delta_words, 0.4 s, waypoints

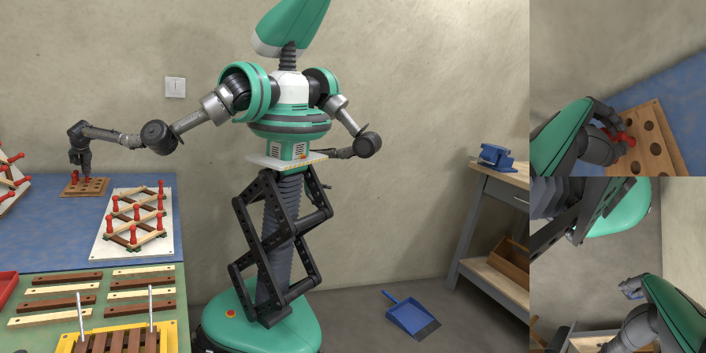R 323 575 1396, 79 28 -54, -18 95 24, 96, tips 15 -12 123, 21 106 124, 4 106 125, -13 107 122, -28 104 102. L -670 498 1268, 0 100 1, 51 1 -86, 12, tips 15 -35 124, 24 -62 126, 7 -62 126, -10 -40 63, -21 -39 57. Base. Camera 557, 3 34 94, 100 -9 0

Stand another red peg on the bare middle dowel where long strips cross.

R right 0t500500500i500500500m500500500r500500500 L up 21 close 12t501488496i499505498m499508497r500500496l501499497 B500500500
